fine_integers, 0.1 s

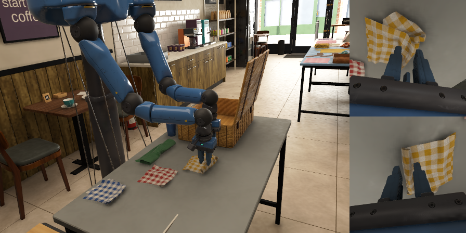R 560 -107 855, -7 17 -98, -100 0 7, 24. L 542 -11 882, 4 -18 -98, 98 21 0, 24. Base. Camera 996 -1052 1451, -49 80 -34, 87 49 -7
55951,-10689,85524,-21548,21726,2608,2359,54180,-1083,88222,18852,23253,-1652,2429,0,0,0

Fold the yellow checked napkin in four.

56142,-11206,86688,-21496,21658,2595,2359,52714,-867,88985,17025,24168,-913,2829,-1,4,0
